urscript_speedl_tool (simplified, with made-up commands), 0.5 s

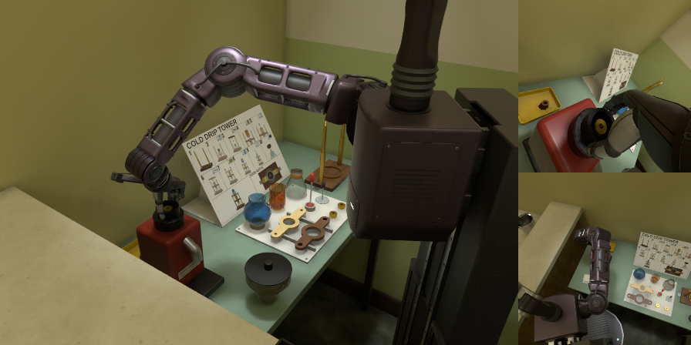R -229 610 881, 0 100 0, 24 0 97, 51, tips 12 7 105, 20 71 105, 5 70 105, -8 36 47, -18 35 42. Base. Camera 860, 0 50 87, 100 0 0

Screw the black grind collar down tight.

speedl(in_tool([0.000, 0.000, 0.001, 0.00, 0.01, 0.24]), a=5)
rq_move(141)
set_thumb([-0.002, -0.023, 0.004])
set_index([0.001, 0.011, 0.002])
set_middle([0.000, 0.012, 0.003])
set_ring([0.000, 0.000, 0.000])
set_little([0.000, 0.000, 0.000])
set_base([0.000, 0.000, 0.000])
